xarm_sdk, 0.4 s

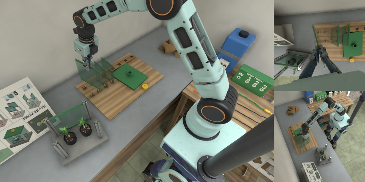R 625 118 264, 17 4 -98, 20 -98 0, 3. Base. Camera 35 426 869, 39 -48 -78, -73 -68 6
arm.set_servo_cartesian([625.4, 118.3, 263.8, -180.0, -10.0, 11.7])
arm.set_gripper_position(18)
base.move(0.0, 0.0, 0.0)

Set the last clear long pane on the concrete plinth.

arm.set_servo_cartesian([572.4, 174.4, 331.4, -180.0, -9.6, 27.1])
arm.set_gripper_position(0)
base.move(-0.1, 0.1, 0.0)
